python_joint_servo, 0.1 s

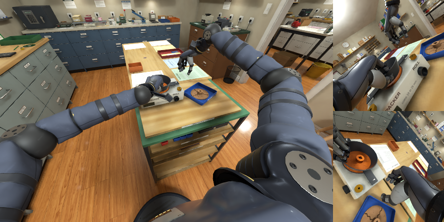R joints 93 65 -76 77 90 -69 -3, 620 -427 979, 0 0 -100, 96 27 0, 42, tips 15 18 124, 21 75 126, 4 76 125, -13 76 122, -27 77 109. L joints 83 -2 -90 80 19 -43 69, 596 -252 925, 44 -36 -82, -59 58 -57, 0, tips 17 -41 123, 21 -53 125, 5 -48 122, -13 -49 121, -26 -51 109. Torso joints 574. Base. Head -28 46. Camera 121 -38 1287, 61 -33 -72, -47 -88 0
right.servo_j([1.622, 1.129, -1.330, 1.351, 1.565, -1.208, -0.059])
right.gripper.move(0.042)
right.move_thumb(0.015, 0.018, 0.124)
right.move_index(0.021, 0.075, 0.126)
right.move_middle(0.004, 0.076, 0.125)
right.move_ring(-0.013, 0.076, 0.122)
right.move_little(-0.027, 0.077, 0.109)
left.servo_j([1.454, -0.034, -1.575, 1.400, 0.339, -0.754, 1.197])
left.gripper.move(0.000)
left.move_thumb(0.017, -0.041, 0.123)
left.move_index(0.021, -0.053, 0.125)
left.move_middle(0.005, -0.048, 0.122)
left.move_ring(-0.013, -0.049, 0.121)
left.move_little(-0.026, -0.051, 0.109)
torso.move(0.574)
base.move(0.000, 0.000, 0.000)
head.move(-0.490, 0.804)

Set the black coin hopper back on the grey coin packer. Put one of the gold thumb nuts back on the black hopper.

right.servo_j([1.623, 1.129, -1.330, 1.352, 1.565, -1.209, -0.058])
right.gripper.move(0.033)
right.move_thumb(0.015, 0.023, 0.124)
right.move_index(0.021, 0.069, 0.125)
right.move_middle(0.004, 0.071, 0.125)
right.move_ring(-0.013, 0.071, 0.122)
right.move_little(-0.027, 0.072, 0.109)
left.servo_j([1.453, -0.032, -1.575, 1.403, 0.336, -0.756, 1.198])
left.move_thumb(0.017, -0.040, 0.123)
left.move_index(0.021, -0.054, 0.125)
left.move_middle(0.005, -0.049, 0.122)
left.move_ring(-0.013, -0.049, 0.122)
left.move_little(-0.026, -0.052, 0.109)
